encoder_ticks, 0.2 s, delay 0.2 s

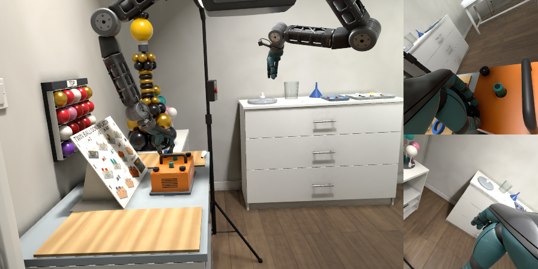R joints 5 43 -47 134 0 -82 61, 370 -139 394, 0 0 -100, 100 -1 0, 96, tips 15 -12 123, 21 106 124, 4 106 125, -13 107 122. L joints -19 65 -69 85 -129 -22 157, 70 361 104, -1 0 -100, -64 77 1, 18, tips 15 -28 125, 24 -59 126, 6 -62 125, -10 -43 56. Torso joints 647. Base. Camera -1239 100 476, 97 7 -22, 6 -100 -6
2104,2534,1508,3569,2045,1110,2738,96,15,-12,123,21,106,124,4,106,125,-13,107,122,1837,2790,1266,3015,583,1799,3833,18,15,-28,125,24,-59,126,6,-62,125,-10,-43,56,647,0,0,2048

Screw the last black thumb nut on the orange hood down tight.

2104,2534,1508,3569,2045,1110,2738,96,15,-12,123,21,106,124,4,106,125,-13,107,122,1836,2790,1267,3016,584,1800,3832,33,15,-23,124,24,-71,125,6,-70,125,-10,-40,63,647,0,0,2048
